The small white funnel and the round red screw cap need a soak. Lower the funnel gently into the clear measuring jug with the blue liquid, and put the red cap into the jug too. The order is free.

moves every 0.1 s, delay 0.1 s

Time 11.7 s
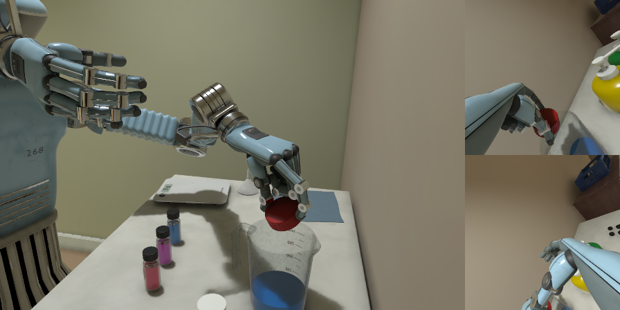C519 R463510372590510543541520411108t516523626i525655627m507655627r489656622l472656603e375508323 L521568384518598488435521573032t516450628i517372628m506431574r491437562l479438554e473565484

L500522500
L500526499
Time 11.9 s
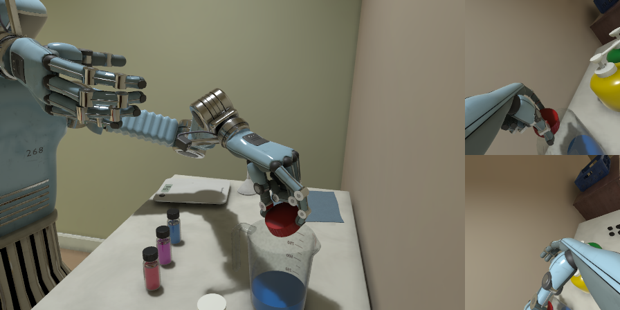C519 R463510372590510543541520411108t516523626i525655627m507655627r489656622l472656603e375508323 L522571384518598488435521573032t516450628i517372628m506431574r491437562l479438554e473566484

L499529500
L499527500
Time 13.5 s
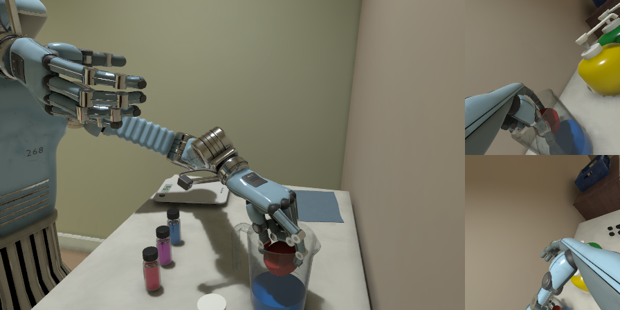C519 R463510372590510543541520411108t516523626i525655627m507655627r489656622l472656603e375508323 L521589384518598488435521573034t517452628i517370628m506431574r491437562l479437554e468576487

L500498500m500500501r500500502l501501501
L500494500m501500503r500502504l501500502
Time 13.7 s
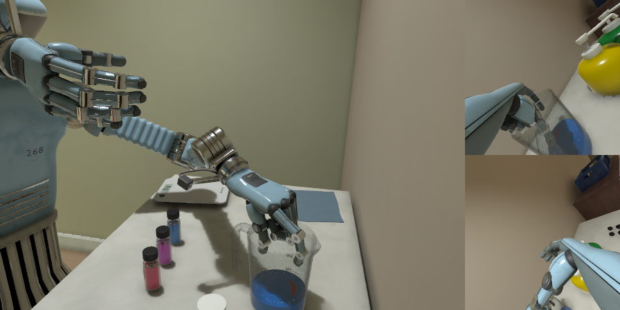C519 R463510372590510543541520411108t516523626i525655627m507655627r489656622l472656603e375508323 L521589384518598488435521573035t517452628i517370628m506431574r491437563l478438555e468576486

L500488500r500502505l500499503
L499480500m501499503r500501505l500499503
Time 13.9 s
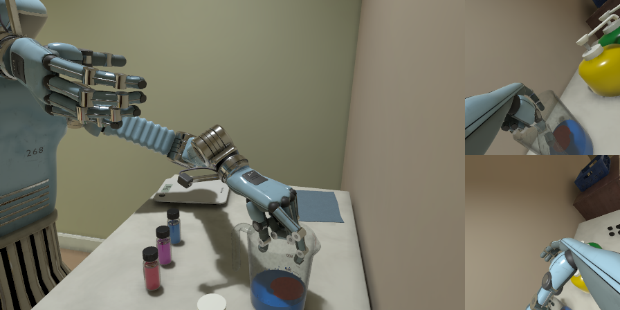C519 R463510372590510543541520411108t516523626i525655627m507655627r489656622l472656603e375508323 L521588384518598488435521573035t517452628i517370628m507431575r491438565l479438556e469575486

L499473500m500499503r500500503l500500502
L498471502r500500503l501500502
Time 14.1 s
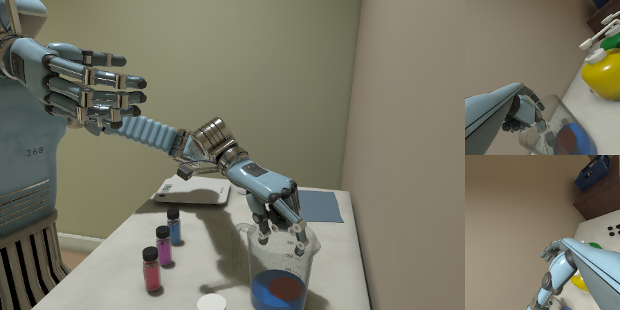C519 R463510372590510543541520411108t516523626i525655627m507655627r489656622l472656603e375508323 L521583384518598488435521573036t517452628i517370628m507431576r491439568l478438558e470573486

L496472504t499500500m500500503r500499502l501500502e505489499
L496478505
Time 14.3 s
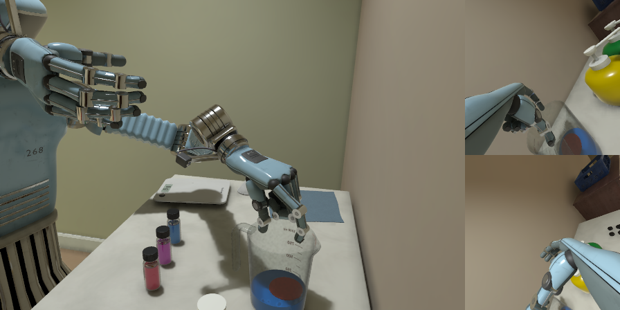C519 R463510372590510543541520411108t516523626i525655627m507655627r489656622l472656603e375508323 L521576385518598488435521573036t517452628i517370628m507430577r491439570l479438559e471570486

L497485504r500499501l500500502
L498493502m500500502r500499501l500501501
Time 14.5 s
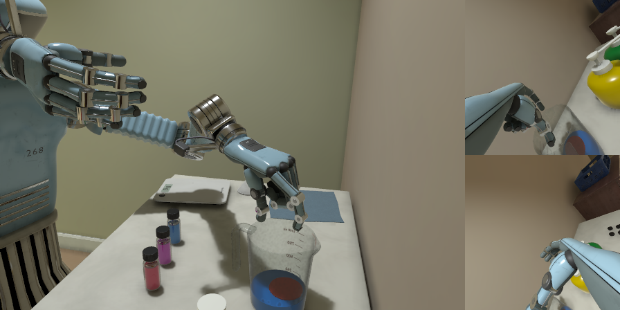C519 R463510372590510543541520411108t516523626i525655627m507655627r489656622l472656603e375508323 L520572386518598488435521573036t517453628i517370628m507430578r491438571l479438560e472567486

hold
Ll501501501
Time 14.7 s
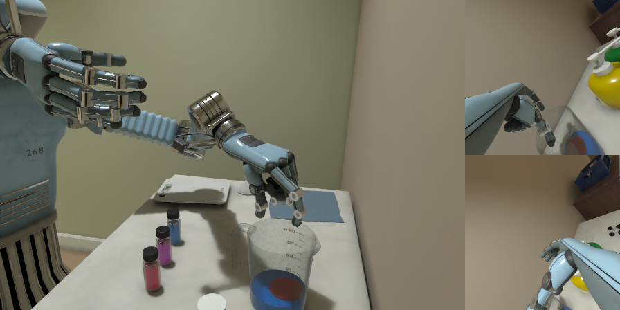C519 R463510372590510543541520411108t516523626i525655627m507655627r489656622l472656603e375508323 L520571386518598488435521573036t517453628i517370628m507430579r491437571l479438561e472567486

Lm500501502
Li500499500
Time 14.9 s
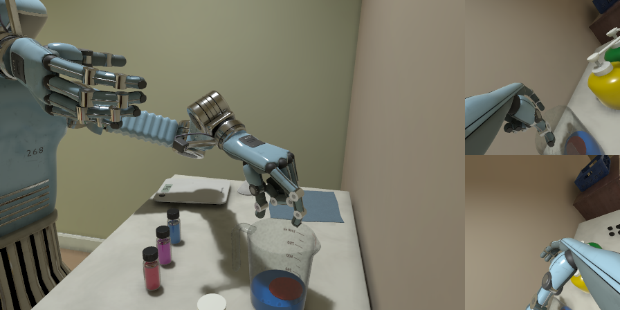C519 R463510372590510543541520411108t516523626i525655627m507655627r489656622l472656603e375508323 L520571386518598488435521573036t517453628i517370628m507430579r491437571l479439562e472567486

Lt499503500i501496500m500499505
Lt499511501i503488501m499493522
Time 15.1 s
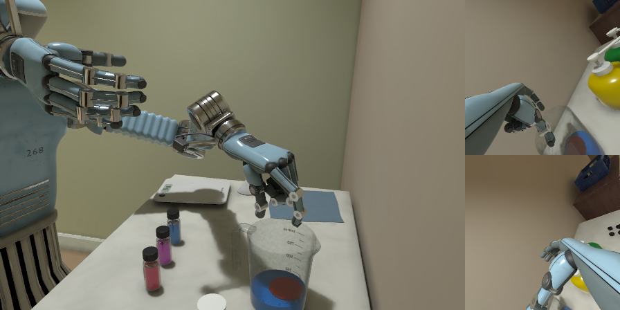C519 R463510372590510543541520411108t516523626i525655627m507655627r489656622l472656603e375508323 L520571386518598488435521573036t517453628i517370628m506431581r491437572l480439562e472567486

Lt499517500i506484500m498458543
Lt500518499i507484499m500432542l500500501
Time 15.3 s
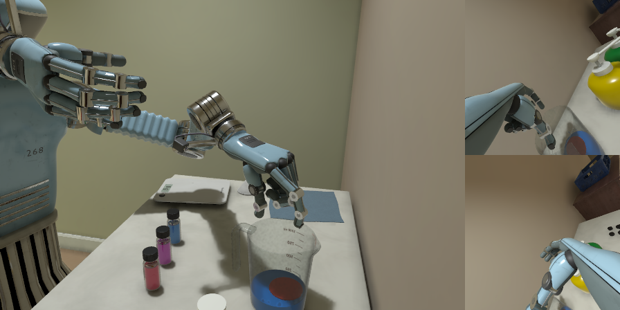C519 R463510372590510543541520411108t516523626i525655627m507655627r489656622l472656603e375508323 L520571386518598488435521573048t516459629i518362628m506427595r491437572l480439562e472567486

Lt500517498i506486499m501426522
Lt500511498
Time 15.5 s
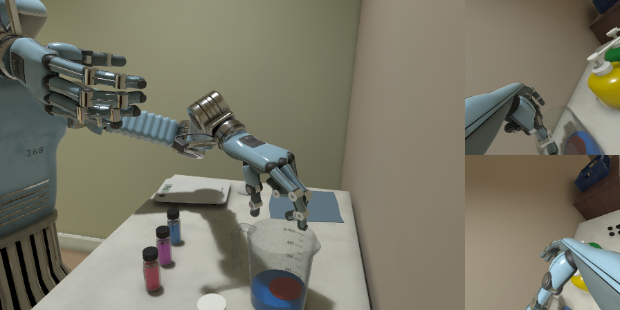C519 R463510372590510543541520411108t516523626i525655627m507655627r489656622l472656603e375508323 L520571386518598488435521573098t516473628i524349628m506366630r491437572l479439562e472567486

Lm501478497
hold
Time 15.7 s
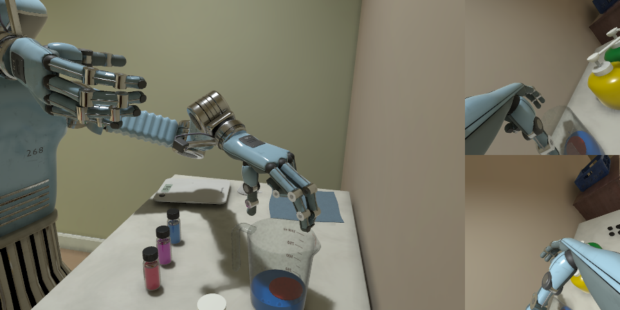C519 R463510372590510543541520411108t516523626i525655627m507655627r489656622l472656603e375508323 L520571386518598488435521573108t516478627i525345627m506349628r491437572l479439563e472567486

hold
L502499508499499500500t500489502i500511500m500511500
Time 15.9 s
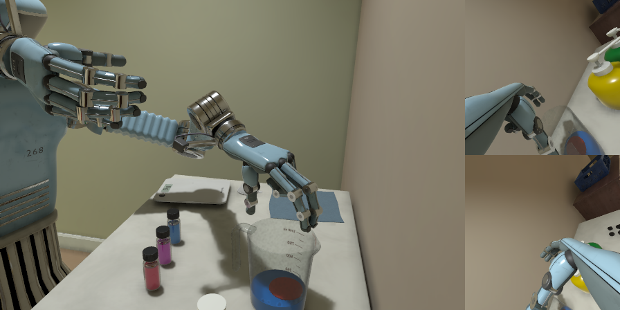C519 R463510372590510543541520411108t516523626i525655627m507655627r489656622l472656603e375508323 L520571386518598488435521573108t516479626i525344627m507345628r491437572l479439563e472567486

L505498517499496500500t500478501i500512500
L508498529498493500500i500511500m500512500
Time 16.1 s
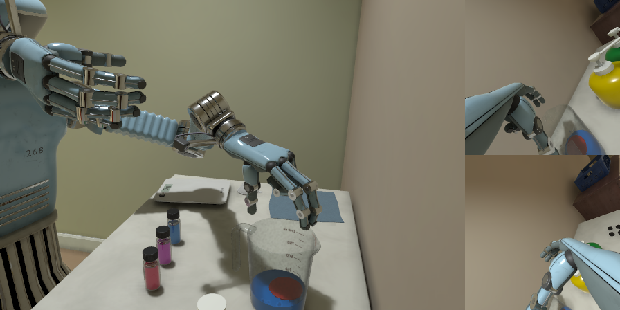C519 R463510372590510543541520411108t516523626i525655627m507655627r489656622l472656603e375508323 L521571388518598488434521572105t516473628i525351628m507351628r491437572l479439563e472567487

L510499538497492501500i500511500m500512500
L511500546497490501500t500497500i500512500m500512500e488503533
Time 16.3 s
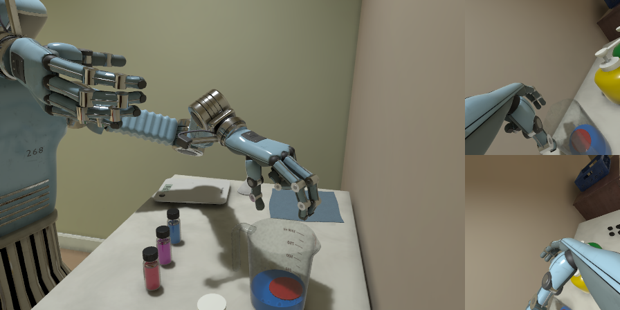C519 R463510372590510543541520411108t516523626i525655627m507655627r489656622l472656603e375508323 L523571397518597487429523567082t516458627i525359628m507360628r491437572l479439563e470567495

L510500549497489500500i500511500m500512500e486504534
L508500550497489500500i500512500m500512500e483502536
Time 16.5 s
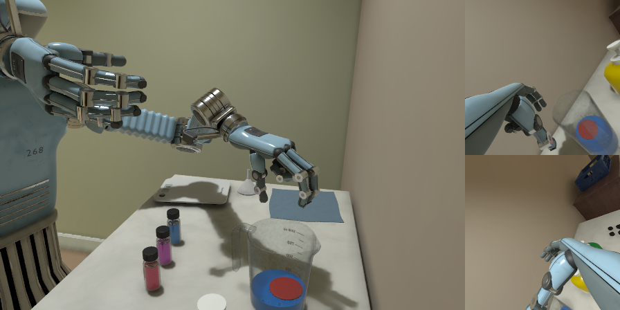C519 R463510372590510543541520411108t516523626i525655627m507655627r489656622l472656603e375508323 L525571405519597486425524562076t515459630i525366628m506366628r491437572l479439563e469568499

L507501551497489500500t501497498i500512500m500512500e481500537
L505501552497489500500t500495500i500510500m500505500e479500536
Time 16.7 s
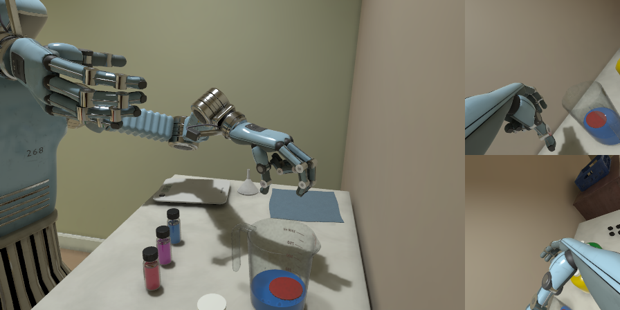C519 R463510372590510543541520411108t516523626i525655627m507655627r489656622l472656603e375508323 L528571419521597484419526553065t516457628i525375628m506376627r491437572l479439563e463568511

L502503552497489500500t500489500i500505500m500505500
L500504551497489500500t500488500i500502500
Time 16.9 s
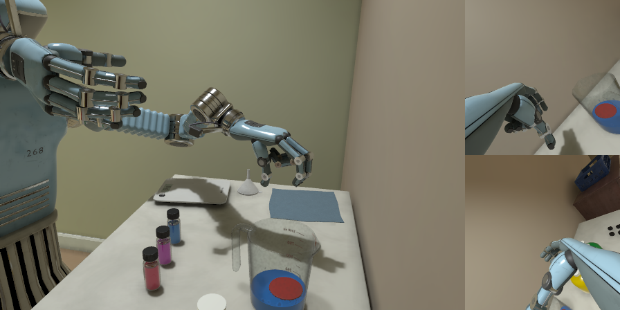C519 R463510372590510543541520411108t516523626i525655627m507655627r489656622l472656603e375508323 L528571427522596484416527548060t516455628i525380628m506378628r491437572l479439563e461568515

L498505551497489500500t500489500
L495506551497489499500t500501500i500502500m500502500e468505529
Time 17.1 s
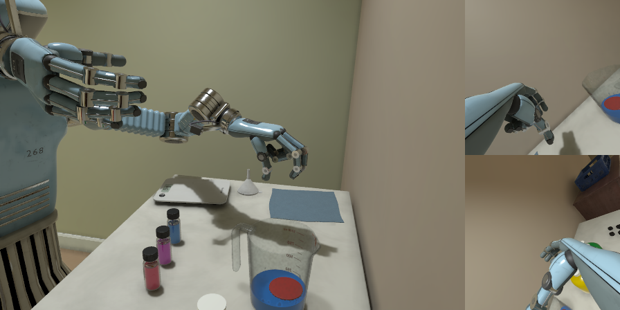C519 R463510372590510543541520411108t516523626i525655627m507655627r489656622l472656603e375508323 L528572441523596483412528538048t516445628i525380628m506381628r491437572l479439563e452568527

L493506551497490499500t501500500i500503500m500503499r499500497l501500498e465509526
L491507551498490499500t500501500i501500500m500501500r499500500l501500500e463511524
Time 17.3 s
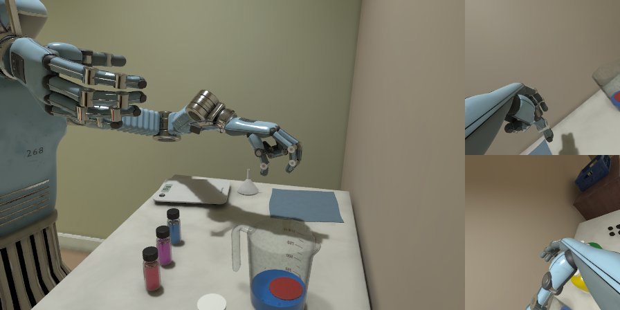C519 R463510372590510543541520411108t516523626i525655627m507655627r489656622l472656603e374508323 L527574452526595482410530531048t516447628i525382628m506382627r491437571l479439562e444570533

L489508550498490499500t500496500i500501500m500501500r500500499l501500499e462512521
L486509549498490499500t500494500i500502500m500501500r500500496l501500497e459514518
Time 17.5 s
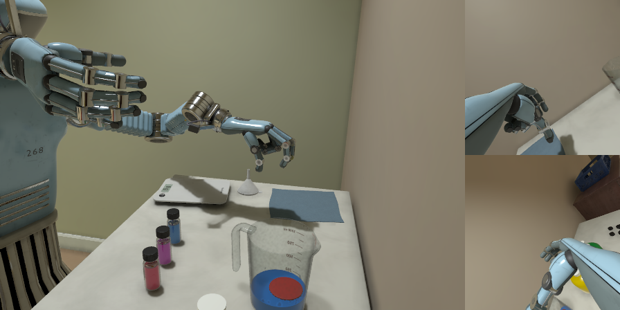C519 R463510372590510543541520411108t516523626i525655627m507655627r489656622l472656603e375508323 L525575460528594482409532525047t516446628i526382628m506382627r490437571l479439562e440571535

L484510549498491500500t500499500i500499500m500499500r500500501l501500501e457514515
L482510549498491500500t500500499i500499500m500499500r500500501l500501501
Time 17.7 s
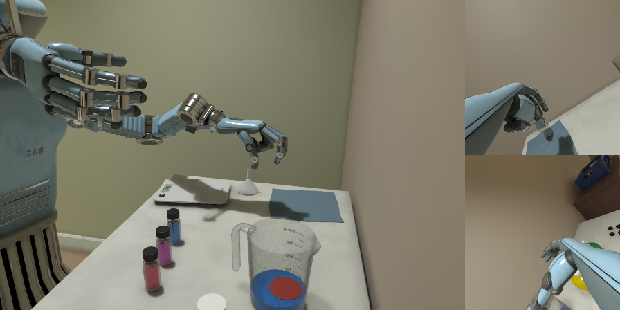C519 R463510372590510543541520411108t516523626i525655627m507655627r489656622l472656603e375508323 L522576471529594482407533518043t516442628i526383628m506383627r491437569l480439560e431574539

L481511548498491499500t500499499i500498500m500498500r500500503l500500502
L479512547498492499500l500500501
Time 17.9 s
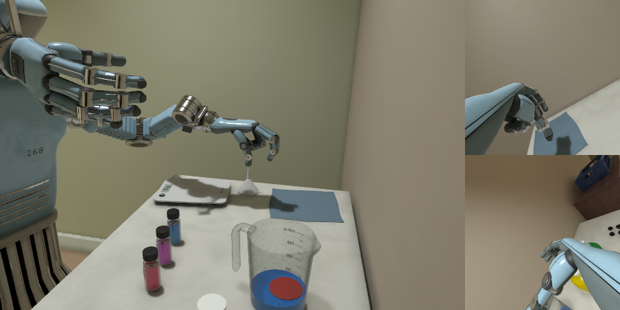C519 R463510372590510543541520411108t516523626i525655627m507655627r489656622l472656603e375508323 L519579481531593482406533512045t516443628i526382628m506382627r491437571l479439562e421577542

L478512546499492499500l501500501
L478511542499492499500
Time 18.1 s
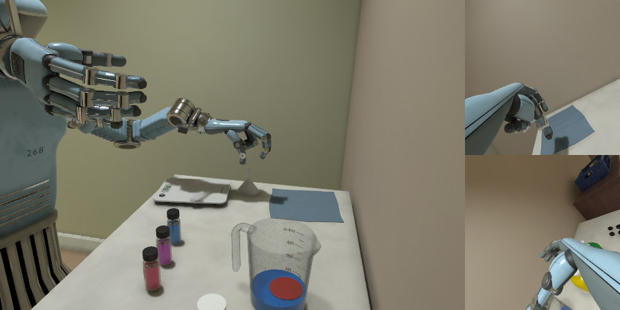C519 R463510372590510543541520411108t516523626i525655627m507655627r489656622l472656603e375508323 L514581491533593482406534506042t517440627i526381628m506381627r491437572l479439562e410580544

L480510538499493499500
L485508529499495499500
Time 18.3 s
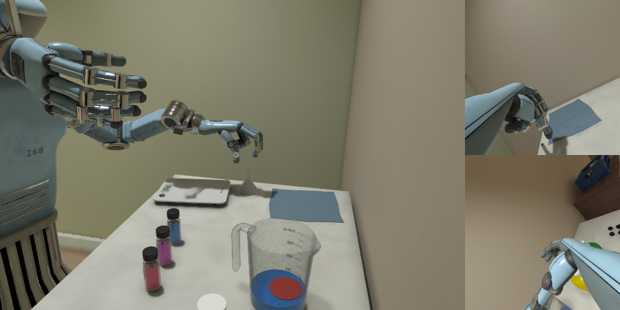C519 R463510372590510543541520411108t516523626i525655627m507655627r489656622l472656603e375508323 L510583500535592483406535500042t517440627i526381628m506381627r491437572l480439563e400581545

L490505519499497500500
L495503509
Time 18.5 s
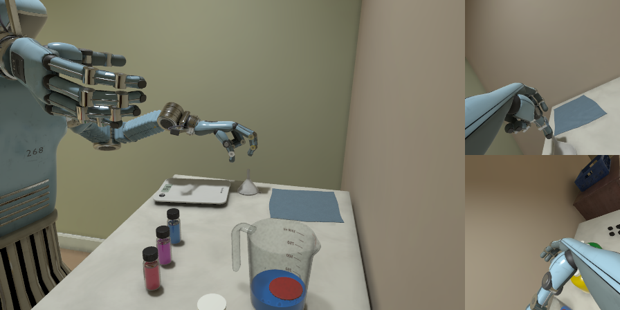C519 R463510372590510543541520411108t516523626i525655627m507655627r489656622l472656603e375508323 L507585506536592484407536497042t517440627i526381628m506381627r491437572l480439563e392581545

L499501503500499500500
hold
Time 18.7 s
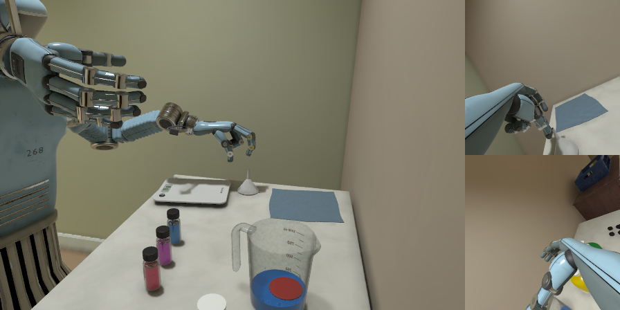C519 R463510372590510543541520411108t516523626i525655627m507655627r489656622l472656603e375508323 L506585508536592484407536496042t517440627i526381628m506381627r491437572l480439563e390581545

hold
L503504500500500502500t500495499i500505500m500505500
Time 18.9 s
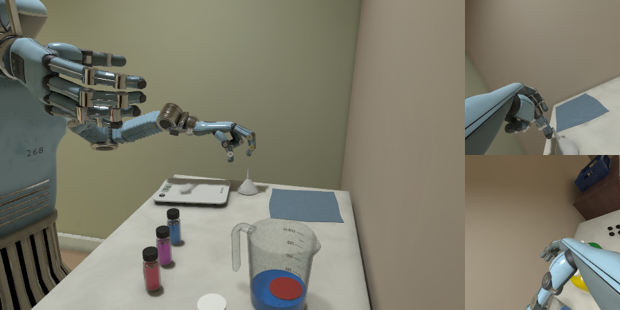C519 R463510372590510543541520411108t516523626i525655627m507655627r489656622l472656603e375508323 L506585508536592484407536496042t517440627i526381628m506381627r491437572l480439563e390581545

L508509500500500503500
L512514501500500504500t500495499i500505500m500505500
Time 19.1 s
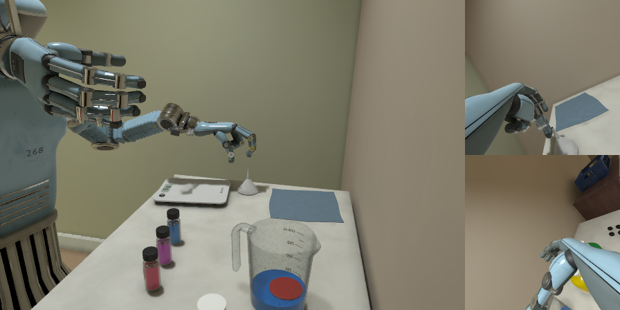C519 R463510372590510543541520411108t516523626i525655627m507655627r489656622l472656603e375508323 L507587508534592484406534496037t517437627i526384628m506383627r491437572l480439563e391581545

L513517501500500505500t499495501i500505500m500505500
L511518501500500505500t499495500i500505500m500505500e512504498
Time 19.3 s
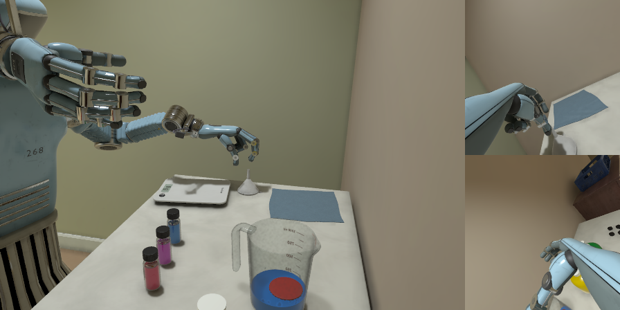C519 R463510372590510543541520411108t516523626i525655627m507655627r489656622l472656603e375508323 L511591508530594484405530496029t517433627i526387628m506387627r491437572l480439563e395581546

L509517501500500504500t500495500i500505500m500505500e509505497
L506515501t500495499i500505500m500505500
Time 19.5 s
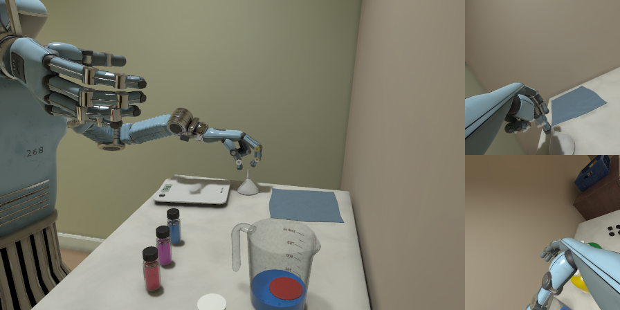C519 R463510372590510543541520411108t516523626i525655627m507655627r489656622l472656603e375508323 L512594508528595484404528496024t516430627i526390628m506390627r491437572l480439563e396581545

L504511500500500501500i500505500m500505500
L502506500i500505500m500505500
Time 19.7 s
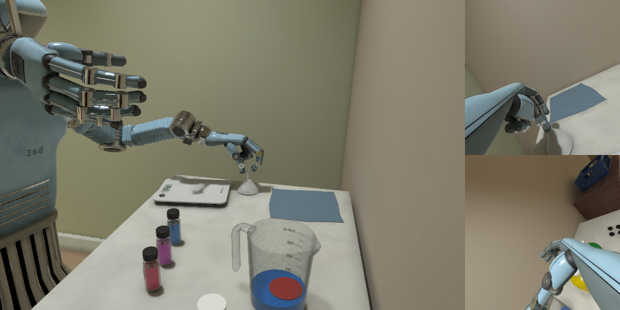C519 R463510372590510543541520411108t516523626i525655627m507655627r489656622l472656603e375508323 L514598508526595484404526496016t516426626i526394628m506394627r491437572l480439563e398583544

Li500505500m500505500
Li500505500m500505500
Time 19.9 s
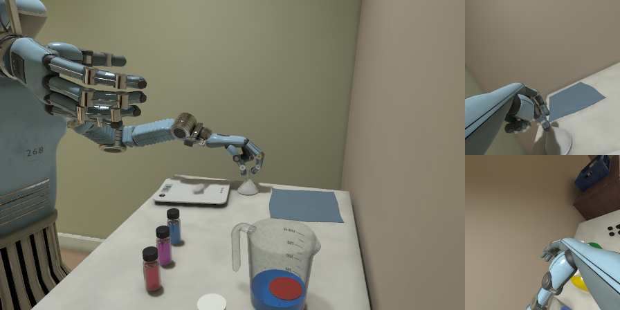C519 R463510372590510543541520411108t516523626i525655627m507655627r489656622l472656603e375508323 L514598508526595484403526496013t516426626i526396628m506396627r491437572l480439563e398583544

Lt500503501i500505500m500505500
L500500500t500506502i500505500m500505500
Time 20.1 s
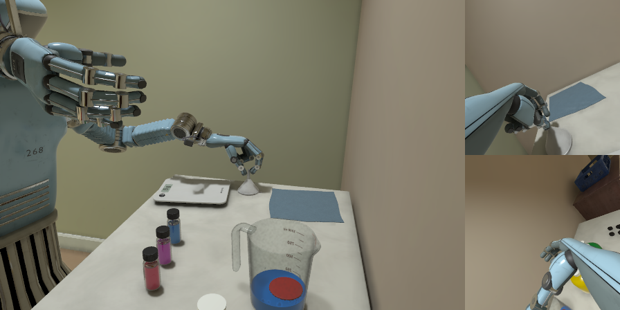C519 R463510372590510543541520411108t516523626i525655627m507655627r489656622l472656603e375508323 L514598508526595484404526496009t516425627i526400628m506400627r491437572l480439563e398583544

Li500505500m500504500
Li500505500m500504500
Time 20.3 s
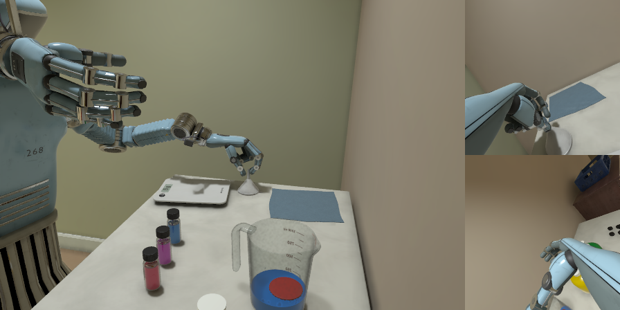C519 R463510372590510543541520411108t516523626i525655627m507655627r489656622l472656603e375508323 L514598508526595484404526496010t516429628i526402628m506402627r491437572l480439563e398583544

Lt500499500i500501500m501500500
Lt500496497i499501500m500500499r500500498l500500498
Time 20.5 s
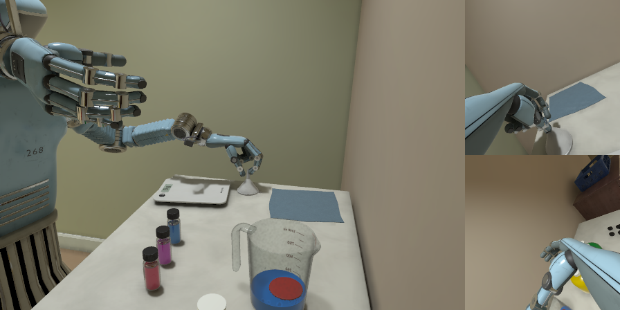C519 R463510372590510543541520411108t516523626i525655627m507655627r489656622l472656603e375508323 L514598508526595484404526496009t516430629i526406628m507404627r491437572l480439563e398583544

Lt500495498i500501500m500502500r499500500l501500500
hold
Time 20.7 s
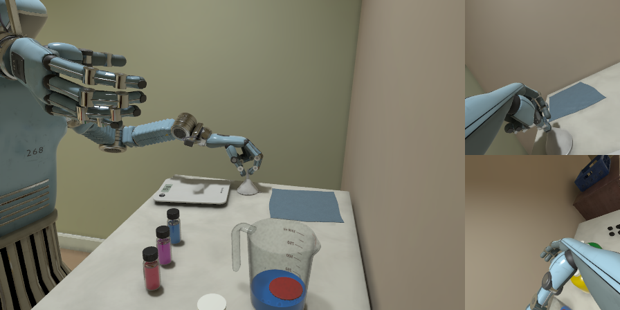C519 R463510372590510543541520411108t516523626i525655627m507655627r489656622l472656603e375508323 L514598508526595484404526496005t516426627i525406628m507404627r491437571l479439562e398583544

Lt500493500
Lt500497500m500499500r500499499
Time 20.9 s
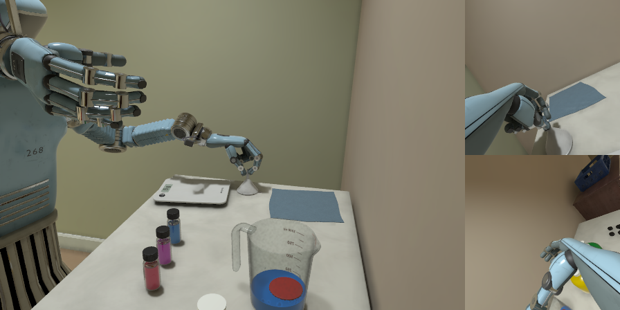C519 R463510372590510543541520411108t516523626i525655627m507655627r489656622l472656603e375508323 L514598508526595484404526496004t516426627i526406628m507405627r490437572l480439563e398583544

Lt500495498i499501499m500500499r500500497l500500497
L499498500t500497498m500502499r500500496l501500496
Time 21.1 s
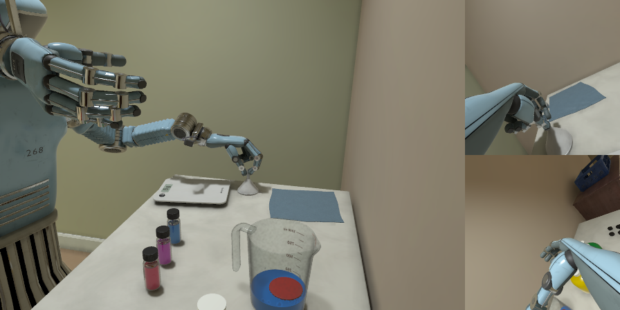C519 R463510372590510543541520411108t516523626i525655627m507655627r489656622l472656603e375508323 L514598508526595484404526496002t516424627i526406628m507404627r490437571l479439562e398583544

L498491499t500495498i499504499m500504499r500500496
L497483496t500496499r500500496l501500497
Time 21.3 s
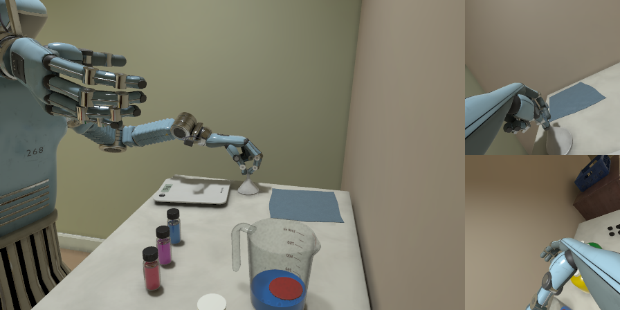C519 R463510372590510543541520411108t516523626i525655627m507655627r489656622l472656603e375508323 L514598508526595484403526496002t516423626i525406627m507404627r491438569l479439560e398583544

L498476484500502501500r500500496l501500497
L500471471501505501500r500500496l500500497
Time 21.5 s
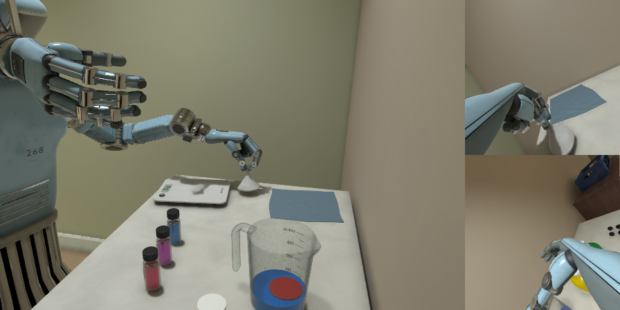C519 R463510372590510543541520411108t516523626i525655627m507655627r489656622l472656603e375508323 L513592505526595483403526497000t516423626i525408627m507405627r491438566l479439557e400580546

L502471459501507501500l500500497
L503474453501507501500t500495499r499499497l500499497
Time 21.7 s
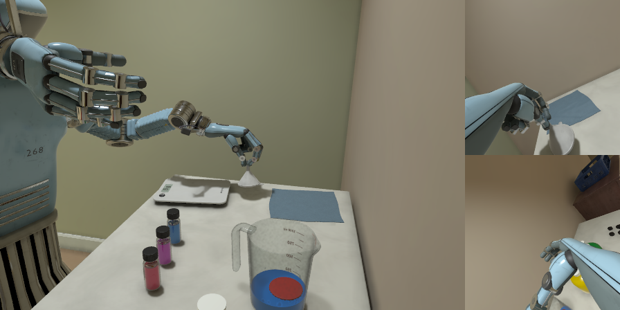C519 R463510372590510543541520411108t516523626i525655627m507655627r489656622l472656603e375508323 L513585497524596483403525502000t516423626i525408627m507405627r491438564l479439556e407577547

L504477451501507501500
L505477450501507500500r499499497l500499497
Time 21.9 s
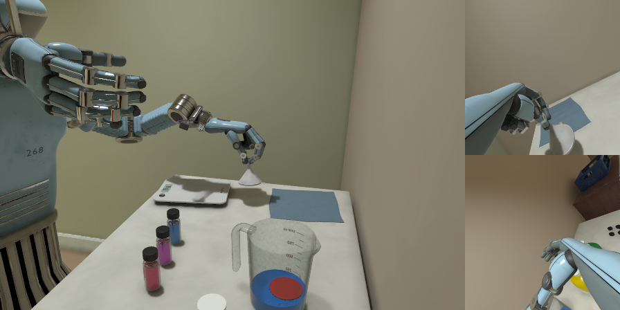C519 R463510372590510543541520411108t516523626i525655627m507655627r489656622l472656603e375508323 L514582488523596483403524506000t516423626i525408627m507405627r491438563l479438554e411575546

L505476450501508500500t501495499r500499497e545483491
L505476451501508501500
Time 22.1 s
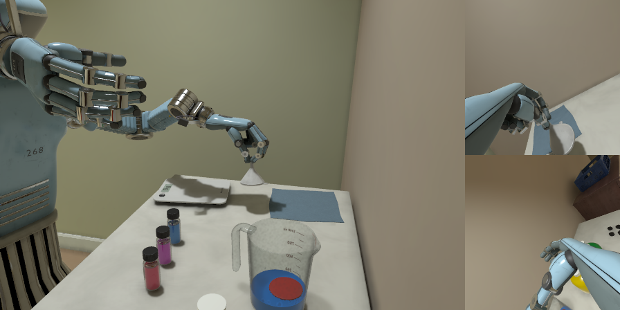C519 R463510372590510543541520411108t516523626i525655627m507655627r489656622l472656603e375508323 L515577477522596483404524511000t516423626i525408627m507405627r490437561l478438553e421572545

L505476451500508501500r500499498l501500499
L505476450500508501500
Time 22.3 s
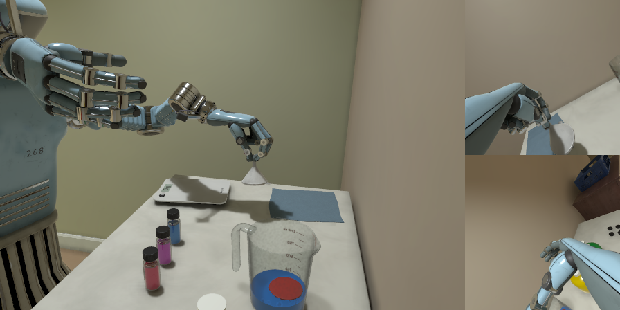C519 R463510372590510543541520411108t516523626i525655627m507655627r489656622l472656603e375508323 L516570464520596482404523519000t516423627i525408627m507405627r491437559l478438552e436564541

L504477450501508501500r499498498l500500499e541468481
L504477450501508500500e539471476
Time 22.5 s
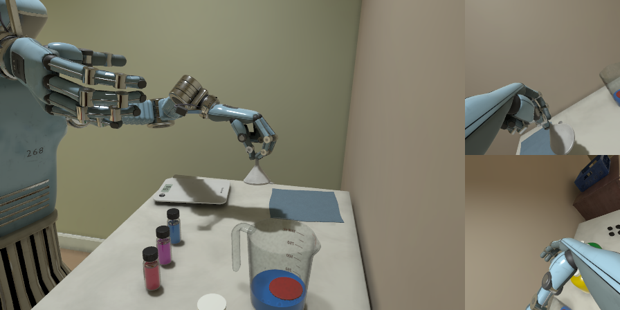C519 R463510372590510543541520411108t516523626i525655627m507655627r489656622l472656603e375508323 L517567456518597482405522523000t516423627i525408627m507405627r491437559l479437552e441560539

L505479449501508500500e538477472
L505483448501509501500e537487466
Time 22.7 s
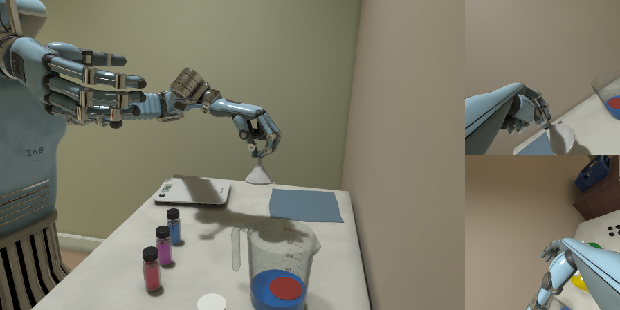C519 R463510372590510543541520411108t516523626i525655627m507655627r489656622l472656603e375508323 L518561442517597483407521530000t516423627i525408627m507405627r490435558l478437551e453550531

L505487446501509501500e536499460
L504490445502510501500e534506454
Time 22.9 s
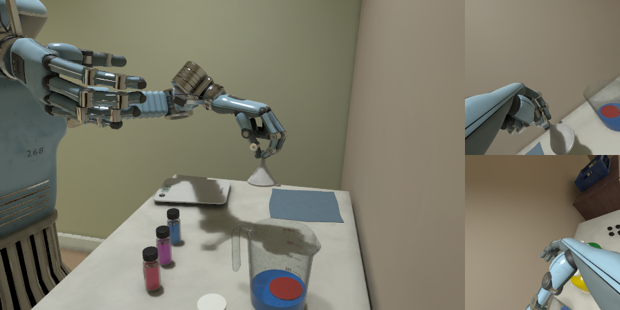C519 R463510372590510543541520411108t516523626i525655627m507655627r489656622l472656603e375508323 L519559434515597483408520534000t516423627i525408627m507405627r490435558l478437551e457549526

L504495443503510501500
L503498442503510500500
